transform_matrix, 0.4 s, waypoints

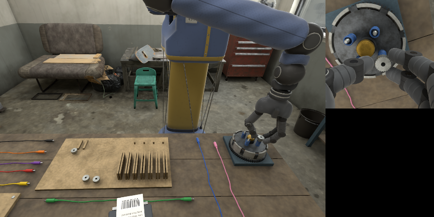R 732 191 118, 1 0 -100, 35 94 0, 19, tips 0 -20 176, 15 21 178, -15 20 178. Base. Camera 1228 -190 579, -82 -1 -57, -2 100 1
matrix: -0.938 0.348 0.010 0.732 0.348 0.938 0.000 0.191 -0.009 0.004 -1.000 0.118; gripper: 0.019; thumb: 0.000 -0.020 0.176; index: 0.015 0.021 0.178; middle: -0.015 0.020 0.178
base: 0.000 0.000 0.000

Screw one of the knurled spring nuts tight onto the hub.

matrix: -0.905 -0.425 0.005 0.734 -0.425 0.905 0.007 0.193 -0.007 0.004 -1.000 0.118; gripper: 0.021; thumb: 0.000 -0.022 0.176; index: 0.015 0.020 0.178; middle: -0.015 0.021 0.178
